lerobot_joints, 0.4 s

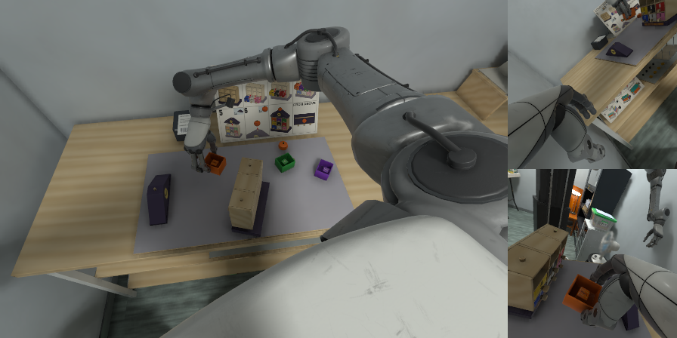R joints 67 44 -79 81 120 -75 -81, 572 -170 147, -15 -10 -98, -56 83 0, 45, tips 14 20 134, 26 80 135, 7 81 135, -11 47 60. L joints 28 93 -78 97 -18 17 85, 474 496 141, 0 0 -100, -77 64 0, 59, tips 12 -13 134, 26 -88 136, 7 -89 136, -11 -43 71. Torso joints 870. Base. Head -33 55. Camera 116 -37 757, 47 -32 -82, -55 -84 0
{"right_j1.pos": 67.1, "right_j2.pos": 44.4, "right_j3.pos": -79.4, "right_j4.pos": 81.5, "right_j5.pos": 120.5, "right_j6.pos": -74.6, "right_j7.pos": -80.7, "right_grip.pos": 43, "right_thumb_x.pos": 13.5, "right_thumb_y.pos": 19.6, "right_thumb_z.pos": 133.6, "right_index_x.pos": 25.6, "right_index_y.pos": 80.3, "right_index_z.pos": 135.2, "right_middle_x.pos": 6.9, "right_middle_y.pos": 80.5, "right_middle_z.pos": 135.1, "right_ring_x.pos": -10.8, "right_ring_y.pos": 46.7, "right_ring_z.pos": 60.5, "left_j1.pos": 28.3, "left_j2.pos": 92.8, "left_j3.pos": -77.9, "left_j4.pos": 96.7, "left_j5.pos": -18.4, "left_j6.pos": 17.3, "left_j7.pos": 84.9, "left_grip.pos": 57, "left_thumb_x.pos": 12.4, "left_thumb_y.pos": -13.1, "left_thumb_z.pos": 134.2, "left_index_x.pos": 25.8, "left_index_y.pos": -88.5, "left_index_z.pos": 135.6, "left_middle_x.pos": 7.0, "left_middle_y.pos": -89.0, "left_middle_z.pos": 135.8, "left_ring_x.pos": -10.7, "left_ring_y.pos": -43.3, "left_ring_z.pos": 71.2, "t1.pos": 869.9, "forward.pos": 0.0, "left.pos": 0.0, "turn_left.pos": 0.0, "pan.pos": -33.3, "tilt.pos": 55.1}

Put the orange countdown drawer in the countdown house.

{"right_j1.pos": 69.3, "right_j2.pos": 45.1, "right_j3.pos": -82.2, "right_j4.pos": 87.8, "right_j5.pos": 119.4, "right_j6.pos": -82.7, "right_j7.pos": -87.1, "right_grip.pos": 29, "right_thumb_x.pos": 13.5, "right_thumb_y.pos": 42.6, "right_thumb_z.pos": 128.6, "right_index_x.pos": 24.5, "right_index_y.pos": 68.8, "right_index_z.pos": 133.3, "right_middle_x.pos": 6.0, "right_middle_y.pos": 69.0, "right_middle_z.pos": 132.1, "right_ring_x.pos": -10.7, "right_ring_y.pos": 46.7, "right_ring_z.pos": 60.5, "left_j1.pos": 28.4, "left_j2.pos": 92.8, "left_j3.pos": -78.0, "left_j4.pos": 96.6, "left_j5.pos": -18.5, "left_j6.pos": 17.3, "left_j7.pos": 85.0, "left_grip.pos": 57, "left_thumb_x.pos": 12.3, "left_thumb_y.pos": -13.3, "left_thumb_z.pos": 134.2, "left_index_x.pos": 25.8, "left_index_y.pos": -88.4, "left_index_z.pos": 135.4, "left_middle_x.pos": 7.0, "left_middle_y.pos": -88.5, "left_middle_z.pos": 135.8, "left_ring_x.pos": -10.6, "left_ring_y.pos": -43.3, "left_ring_z.pos": 71.4, "t1.pos": 869.9, "forward.pos": 0.0, "left.pos": 0.0, "turn_left.pos": 0.0, "pan.pos": -33.3, "tilt.pos": 55.1}
